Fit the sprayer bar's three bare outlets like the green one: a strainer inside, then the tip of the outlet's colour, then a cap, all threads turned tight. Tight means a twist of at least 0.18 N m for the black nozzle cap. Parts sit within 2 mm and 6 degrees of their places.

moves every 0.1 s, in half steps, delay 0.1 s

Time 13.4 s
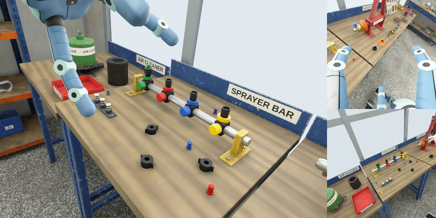C530 R493513309573558464448513416142t500418647i571541647m429541647e418435261

hold
B503503500
B510509500
B519517500
B528524500
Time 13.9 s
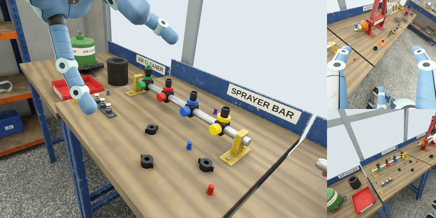C530 R493513311573558464448513416142t500418647i571541647m429541647e418435263

B533529500
B533530500
B531528500
B525522500
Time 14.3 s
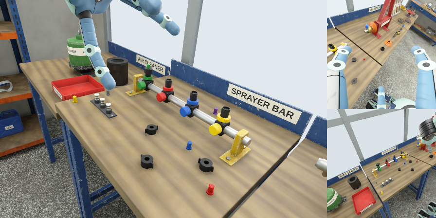C530 R495513331573558463448513416142t500418647i571541647m429541647e420435281

B517515500
hold
hold
hold
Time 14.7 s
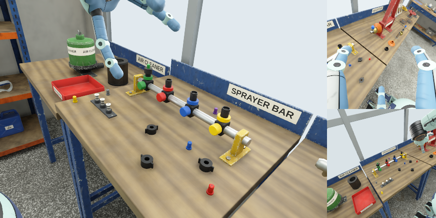C530 R496513340573558463448512416142t500418647i571541647m429541647e421435291

hold
hold
hold
hold
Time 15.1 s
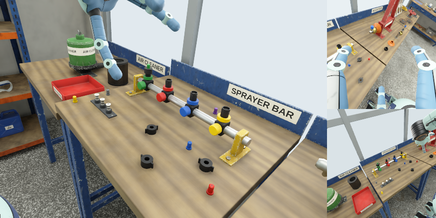C530 R496513339573558463448513416142t500418647i571541647m429541647e421435291

hold
R489510519506504504500t500511500i491495500m509495500
R477524542515508507500t500512500i490494500m510494500
R467536563521512510500t500510499i491495499m509495499
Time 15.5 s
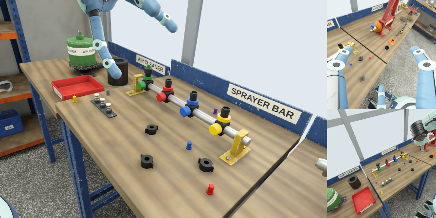C530 R494514341571560464446515417135t500425647i565538647m435538647e421435292

R459542571525514512500t500507499i491495499m509495499
R456546578527516514500t500506500i490494500m510495500
R456546578527518516500t500506500i489494500m511494500
R454546580527518516500t500506500i489494500m511494500
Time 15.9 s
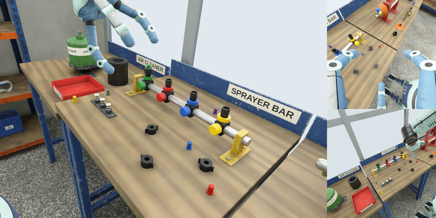C530 R485524357562572469435524428110t500435647i553531647m447531647e426436302

R456548580525518516500t500507500i490494500m510494500
R456548580525520516500t500508500i490494500m510494500
R456548578525522516500t500508500i490494500m510494500
R456548578523520518500t500509500i490494500m510494500
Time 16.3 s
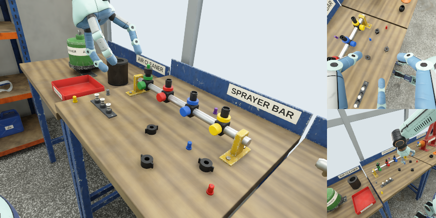C530 R475535375549584475423528443084t500444647i541524647m459524647e430437315

R456550580523520518500t500509500i490494500m510494500
R456550580521522518500t500511500i490494500m510494500
R456550578521524518500t500512500i489494500m510494500
R458550577520524521500t500512500i490494500m510494500
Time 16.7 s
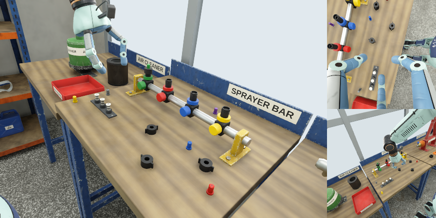C530 R465546392534593482411525461058t500456647i529517647m471517647e432441328

R458550577520522521500t500512500i495497500m505497500
R458552577517522519500t500512500i496498500m504498500
R458554577518524521500t500503500
R458556575518524521500t500507497i488493495m513493495
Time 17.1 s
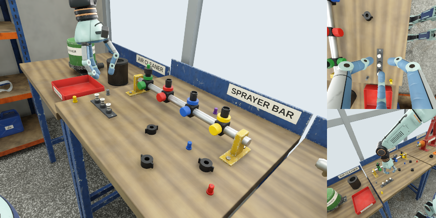C530 R455558409518598490403516481036t500472647i521512647m478513647e433447342

R459556573516524521500t500505500i499500500m501499500
R465554567511522519500t500509498i491495496m509495496
R470552556509518515500t500501501i505503502m495503502
R483540535507510510500t500499501
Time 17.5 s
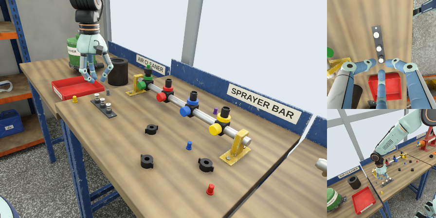C530 R446570425503600497400503499020t500479645i514508644m486508644e435456354

R493526515
R498514504
R500508500
R500504500
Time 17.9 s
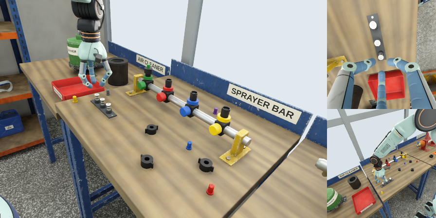C530 R444575428500600500400500501030t500476646i520512646m480512646e435460359

hold
hold
hold
R504518500t500502499i497498499m503498499
R506536498t500506498i493496497m507496497
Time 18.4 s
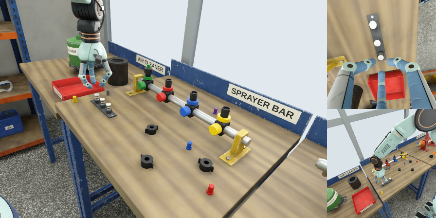C530 R444575428500600500400500501031t500476646i520512646m480512647e435460359

R506546498t500502499i498498499m502498499
R502544498t500504499i494497498m506496498
R500534500t500499501i501500501m500500501
R500520500t500503499i496497498m504498498
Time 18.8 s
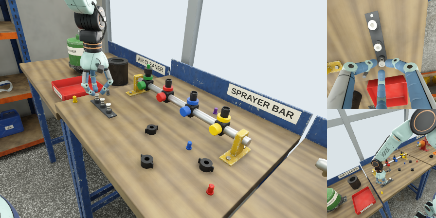C530 R445584428500600500400500501021t500480645i515509645m485509645e436464363

R500508500t500498501i504502502m495503502
Rt500498501
hold
R500500500t500503501i497499501m503499501
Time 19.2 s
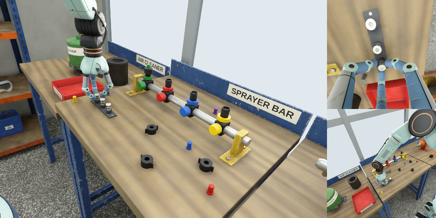C530 R445587428500600500400500501023t500480646i516509646m483510646e437465364

Rm504498500
Rt500505500i496498500
Rt500505500i495497500m504497500
Rt500505500m504498500
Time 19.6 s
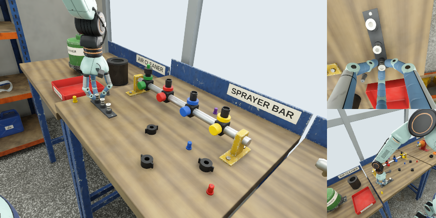C530 R445587428500600500400500501018t500483647i514508647m485509646e437465364

Rt500505500i496497500m504498500
Rt500505500i495497500m504497500
Rt500502499i497498498m502498499
Rt500505497i492495495m508495495
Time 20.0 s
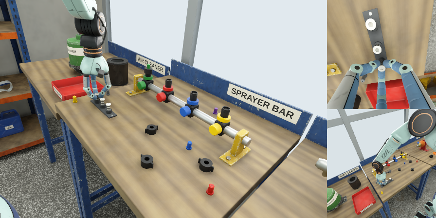C530 R445587428500600500400500501010t500488647i511506648m488507647e437465364

Rt500509495i487493492m513493492
Rt500511494i486492491m514492491
hold
Ri487493492m513493493
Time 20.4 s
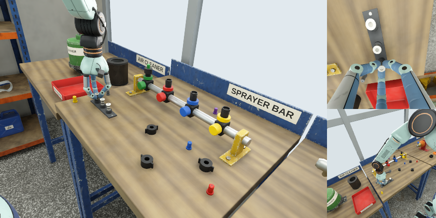C530 R445587428500600500400500501007t500489646i509505646m490506646e437465364

Rt500509495
hold
R502496500
R504474500
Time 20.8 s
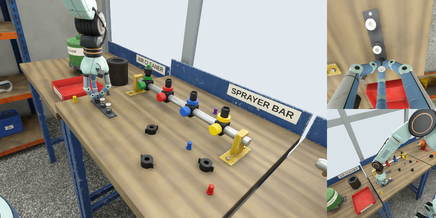C530 R445587428500600500400500501007t500489646i509505646m490506646e437465364

R510450499
R540436499
R572438497
R592444495
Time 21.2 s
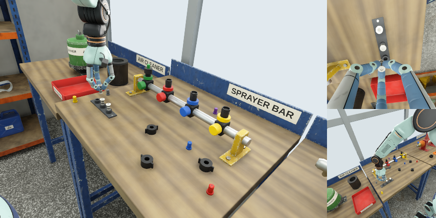C530 R451576427500600500400500501007t500489646i509505646m490506646e437461360

R596448497
R598452497
R598456497
R600460494
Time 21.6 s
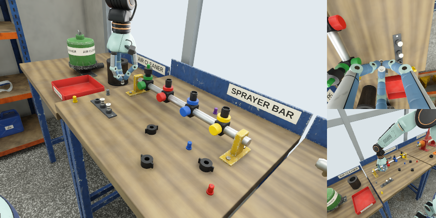C530 R472565426499600500400499501007t500489646i509505646m490506646e445460355

R602462494
R604464496
R602468496
R598474497
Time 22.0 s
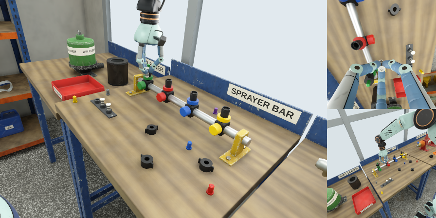C530 R494556425499600500400499501007t500489646i509505646m490506646e453462354

R588482495
R560498497
R532510498
R512512499
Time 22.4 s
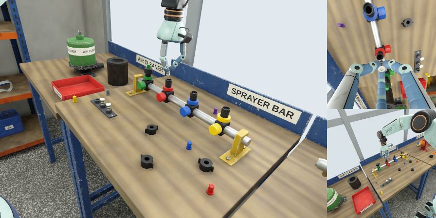C530 R510554424499600500400499501007t500489646i509505646m490506646e461469355

hold
R500504502
hold
hold
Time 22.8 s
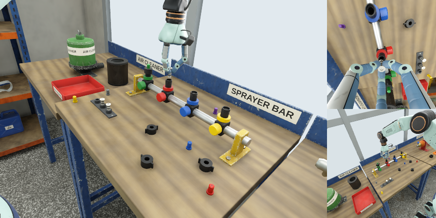C530 R511555424500600500400500501007t500489646i509505646m490506646e462470356

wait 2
R498504498
R498508498
R498512498
R498512500
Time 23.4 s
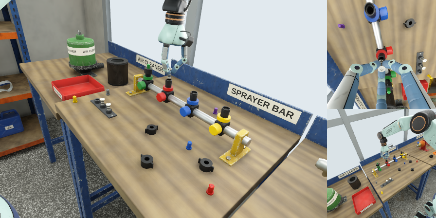C530 R511556424500600500400500501007t500489646i509505646m490506646e462470356

R500512500
R500510500
R500510500
R500512500
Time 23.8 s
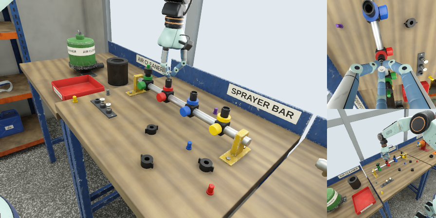C530 R511559424500600500400500501007t500489646i509505646m490506646e462470356

R500512500
R500512500
R500512500
R500510500
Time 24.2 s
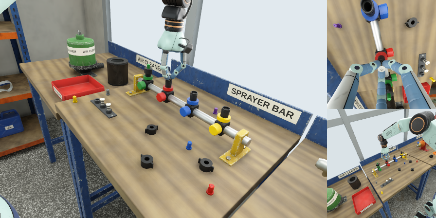C530 R511561424500600500400500501007t500489646i509505646m490506646e463471357

R500500500
hold
Ri487494493m514493492
hold
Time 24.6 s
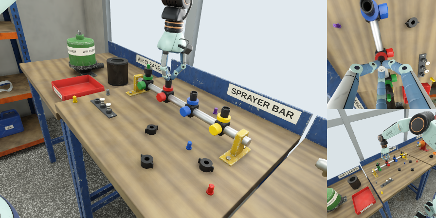C530 R511561424500600500400500501007t500489646i509505646m489506646e463471357

hold
hold
Rt500507497i490495495m510494494
Rt500502499i497498498m504498498
Rt500499500i501501500m499501500
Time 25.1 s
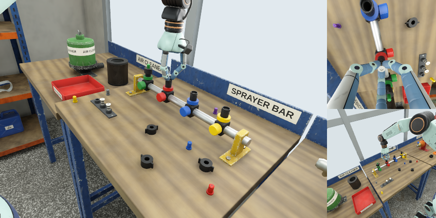C530 R511561424500600500400500501007t500489646i509505646m489506646e463471357

Rt500497500i503502500m497502500
Rt500495500i504503500m496502500
Rt500488500i510506500m491505500
Rt500491500m493504500
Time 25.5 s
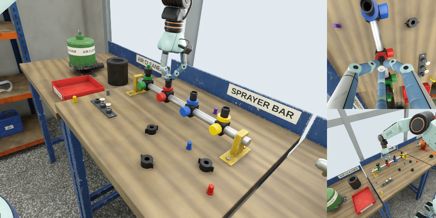C530 R511561424500600500400500501013t500486646i512507646m487508646e463471357

Ri506503500
hold
hold
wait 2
R498498500
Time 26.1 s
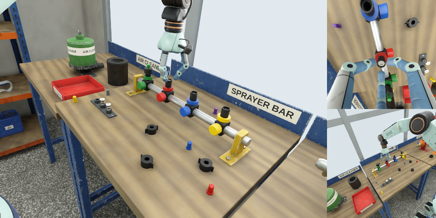C530 R511561424500600500400500501031t500477646i520512646m480511646e463471357

R484486499
R464476497
R433484495502502500500
R409504491500504500500
